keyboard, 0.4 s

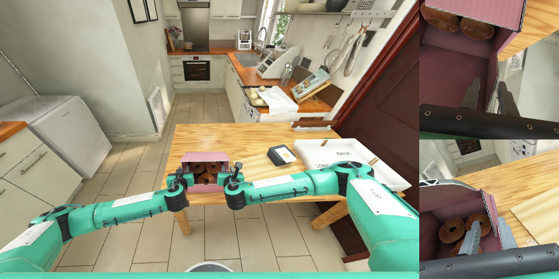R 88 577 421, -2 43 90, 100 6 -1, 30. L -129 577 418, -5 42 91, -100 5 -7, 30. Base. Head 0 42. Camera 749, 0 67 74, 100 0 0

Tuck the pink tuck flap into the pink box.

R> d42 r29 s21 k9 q6 l4 L> a17 r17 s25 i2 e20 j6
